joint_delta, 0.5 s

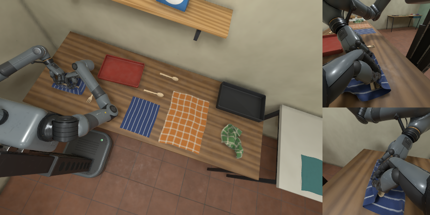R joints 32 24 -41 99 86 -86 -18, 398 40 53, -57 3 -82, 6 100 0, 0, tips 17 41 122, 24 54 123, 6 52 123, -14 43 56. L joints 26 46 -32 101 102 -96 -36, 399 145 51, -57 3 -82, 4 100 0, 0, tips 17 -40 123, 24 -50 124, 6 -51 124, -14 -43 57. Torso joints 707. Base. Camera 20 -585 1146, 35 -2 -94, 24 -96 11

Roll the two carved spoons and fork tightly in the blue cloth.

R476512494542491506517500t501509497i500495498m500497498r500500500 L471517506543501510512500t502486495i499507497m500508496r500500500 B518500500
